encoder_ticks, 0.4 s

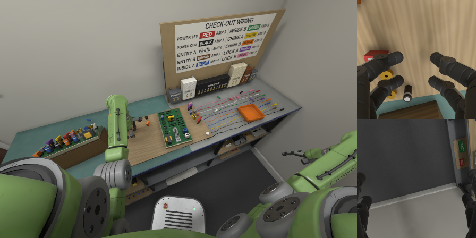R joints 56 -16 90 40 64 -153 -3, 318 -543 126, 0 0 -100, 98 20 0, 126, tips 18 -74 147, 18 74 147, -18 74 147, -18 -74 147. L joints 17 -22 92 36 47 -134 44, 470 333 76, -1 5 -100, -97 -22 0, 34, tips 18 25 147, 18 -25 146, -18 -26 147, -18 25 147. Torso joints 731. Base. Camera 107 6 711, 62 5 -79, 9 -100 0
2680,1868,3072,2508,2780,310,2013,126,18,-74,147,18,74,147,-18,74,147,-18,-74,147,2247,1797,3097,2457,2580,521,2553,34,18,25,147,18,-25,146,-18,-26,147,-18,25,147,731,0,0,2048

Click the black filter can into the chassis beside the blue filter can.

2680,1868,3072,2508,2779,310,2013,126,18,-74,147,18,74,147,-18,74,147,-18,-74,147,2376,1920,3043,2347,2532,565,2727,34,18,25,147,18,-25,147,-18,-25,147,-18,25,147,731,0,0,2048
